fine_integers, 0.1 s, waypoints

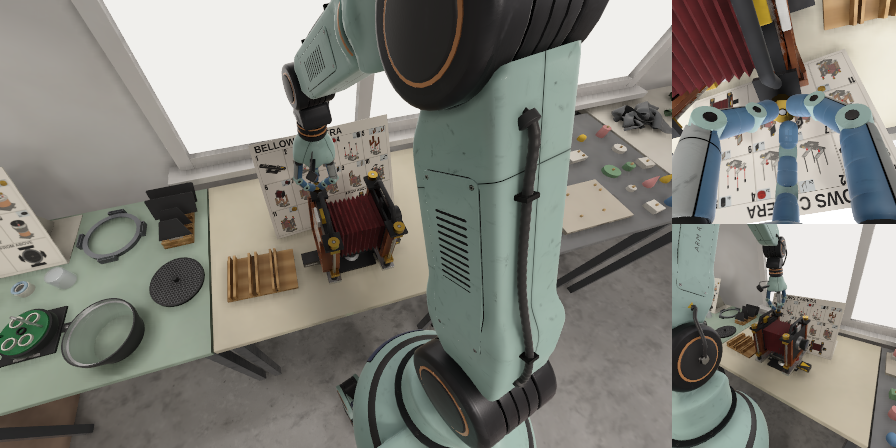R 473 4 263, 1 0 -100, 84 54 1, 13, tips 0 -14 144, 15 2 144, -10 11 144. Base. Camera 32 177 771, 50 -26 -83, -46 -89 0
47257,427,26281,14943,27533,107,1303,0,-1404,14363,1503,238,14416,-962,1056,14442,0,0,0

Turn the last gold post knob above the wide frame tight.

47163,508,25941,14002,28039,95,3455,0,-2714,14753,2105,1277,14693,-2105,1252,14657,-15,13,-2
